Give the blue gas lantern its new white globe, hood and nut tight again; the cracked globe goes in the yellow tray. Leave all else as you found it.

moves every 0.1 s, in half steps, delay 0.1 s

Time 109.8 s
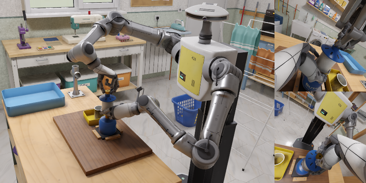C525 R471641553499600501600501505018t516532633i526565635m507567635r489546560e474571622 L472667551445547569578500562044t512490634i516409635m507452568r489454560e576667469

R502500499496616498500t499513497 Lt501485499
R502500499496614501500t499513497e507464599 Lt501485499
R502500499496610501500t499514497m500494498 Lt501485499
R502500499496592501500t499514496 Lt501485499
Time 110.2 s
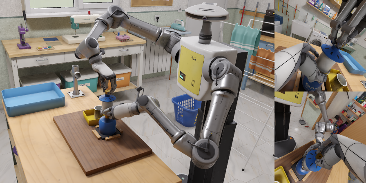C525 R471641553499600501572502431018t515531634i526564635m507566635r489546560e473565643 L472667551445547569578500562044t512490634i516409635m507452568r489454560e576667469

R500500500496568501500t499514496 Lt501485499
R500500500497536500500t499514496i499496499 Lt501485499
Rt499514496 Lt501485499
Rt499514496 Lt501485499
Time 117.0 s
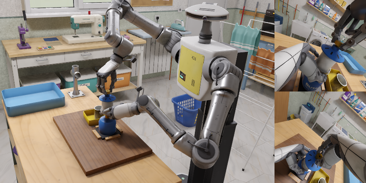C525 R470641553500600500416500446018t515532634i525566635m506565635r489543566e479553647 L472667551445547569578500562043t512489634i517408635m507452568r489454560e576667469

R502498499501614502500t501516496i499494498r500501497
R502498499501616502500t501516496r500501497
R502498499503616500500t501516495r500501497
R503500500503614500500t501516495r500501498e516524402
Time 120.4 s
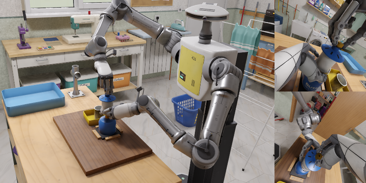C525 R470641553500600500537500407021t515530635i526567635m507567635r489546560e478555651 L472667551445547569578500562043t512489634i517408635m507452568r489454560e576667469

R503498500498474501500t499494500i500508500m500508500r500499503e489516485
R503498500500452500500r500498506
R503500500500424500500t500498500r500497507
R501500502501400502500r500498507
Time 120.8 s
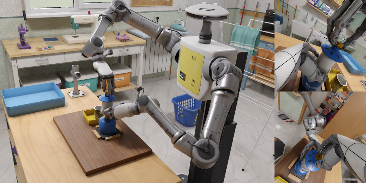C525 R470641553500600499553500415033t514525635i526574635m507574635r489545563e476558649 L472667551445547569578500562043t512489634i517408635m507452568r489454560e576667469

R500500500503388500500r500499505
R502498499502386499500
R503500500502386499500e505534388
R504500502503388500500r500500501
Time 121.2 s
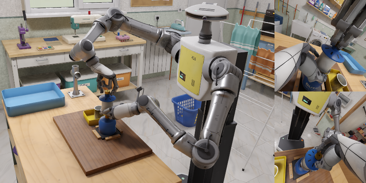C525 R470641553500600498599499484034t514525634i526576635m507575635r489543571e473568633 L472667551445547569578500562043t512489634i517408635m507452568r489454560e576667469

R504498502504388502500
R503498500504386502500
R503498500502386503500e534494417
R502498503502386503500
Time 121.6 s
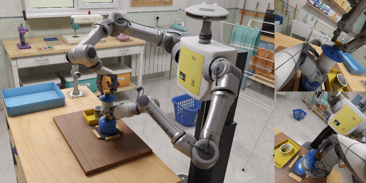C525 R470641552501600499580500561034t514525635i526576635m507575635r489543571e476571614 L472667551445547569578500562043t512489634i517408635m507452568r489454560e576667469

R502496503502386503500
R502496503501386502500
R501498502501386502500e529456482
R500498503502386503500
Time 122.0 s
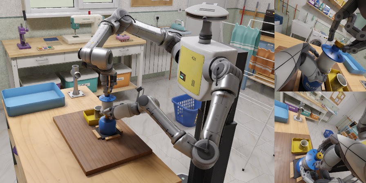C525 R470641552502600499520501598034t514525635i526576635m507575635r489543571e482565605 L472667551445547569578500562043t512489634i517408635m507452568r489454560e576667469

R501496504501386504500
R501496504500386503500
R501496504498386501500
R501498502500386500500e499464560
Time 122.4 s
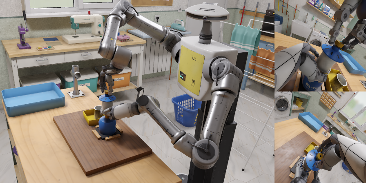C525 R470641553501600500435500576034t514525635i526576635m507575635r489543571e486555609 L472667551445547569578500562043t512489634i517408635m507452568r489454560e576667469

R501496502500386503500
R504496502498386501500
R502496503498386501500
R501498504497386500500e474508608
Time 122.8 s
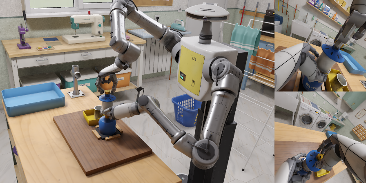C525 R470641552500600501401500515034t514525635i526576635m507575635r489543571e485549624 L472667551445547569578500562043t512489634i517408635m507452568r489454560e576667469

R502498503497386500500
R504498505497390500500
R501498504497410500500
R500496503497434500500
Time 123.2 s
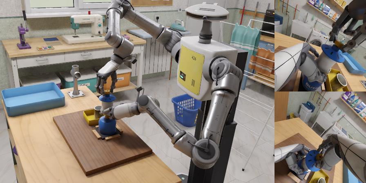C525 R470641552500600502421501439034t514525635i526576635m507575635r489543571e479552645 L472667551445547569578500562043t512489634i517408635m507452568r489454560e576667469

R501498502496464498500
R503498500496486498500
hold
hold
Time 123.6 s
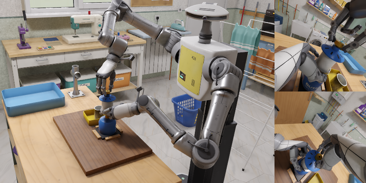C525 R470641553499600501444500417034t514525635i526576635m507575635r489543571e477557654 L472667551445547569578500562043t512489634i517408635m507452568r489454560e576667469

Rt501503500i499499500m500498500
Rt501506500i499495500m500494500
Rt502509500i500492500m500491500
Rt500501500i500490500m500495500
Ri500496500m500494500
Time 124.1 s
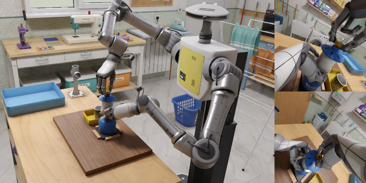C525 R470641553500600500444500417026t515528635i525571635m507570636r489543571e477557654 L472667551445547569578500562043t512489634i517408635m507452568r489454560e576667469

Ri500495500
Rt501508498i500500499m500498499
Rt501514497i499497499m499497498r500500497
Rt502519495i499496498m499495497
Rt501517496i499495498r500500497
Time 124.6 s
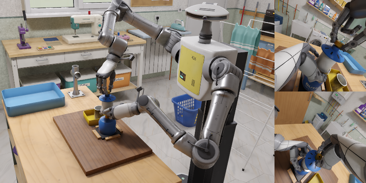C525 R470641553500600500444500417020t515529634i526566635m507565635r489543571e477557654 L472667551445547569578500562043t512489634i517408635m507452568r489454560e576667469

R503498500500504500500t501515496i499494498r500500497
R503498500500522500500t501515496r500500497
R502498499500546500500t501515496r500500497e514470455
R502498499501578502500t501515496r500501497
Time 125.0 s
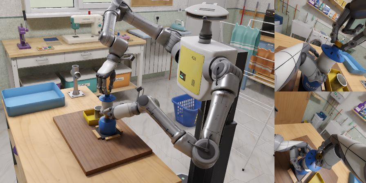C525 R470641553500600500442500419018t515531634i525566635m506565635r489543567e477556653 L472667551445547569578500562043t512489634i517408635m507452568r489454560e576667469

R502498499501602502500t500515496r500501497
R500498497501612502500t500515496r500501497
R500498497501614502500t500515496r500501497e525484381
R502498499501614502500t500515496
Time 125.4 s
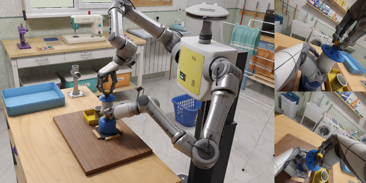C525 R470641553501600500404501474018t515531634i525565635m506565635r489544563e482549636 L472667551445547569578500562043t512489634i517408635m507452568r489454560e576667469

R502498499502616503500t500515496r500501499
R502498499504614502500t500515496r500502499
R502498499503614500500t499514496e509536417
R501500502500614500500t499514496
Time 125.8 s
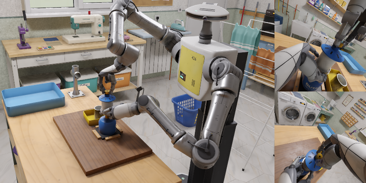C525 R470641553501600500415500552018t515531634i525566635m506565635r489546561e486551616 L472667551445547569578500562043t512489634i517408635m507452568r489454560e576667469

R501500502500616500500t499514496
R501500502500614500500t499513496
R500500500500614500500t499513496m500493497e486554473
R500500500500614500500t498512497
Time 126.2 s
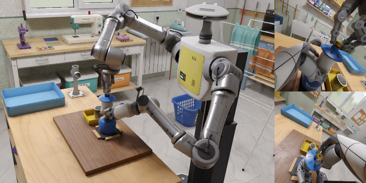C525 R470641553501600500479500598018t516532634i525567635m506566635r489547560e485560606 L472667551445547569578500562043t512489634i517408635m507452568r489454560e576667469

R501498502500614500500t498512497i499492498
R500500503500616500500t498512497
R498500504499614498500t498512497e468536541
R500500503497614500500t498512496
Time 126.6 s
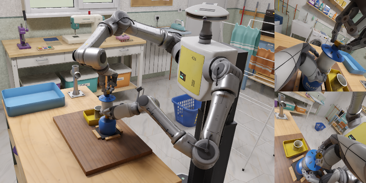C525 R470641552500600500557500582018t516533634i526567635m506566635r489547560e480569607 L472667551445547569578500562043t512489634i517408635m507452568r489454560e576667469

R500500503497614500500t497512496
R500498503497616500500t497512496e472502587
R500498503497616500500t497512497
R500498503497616500500t497512497
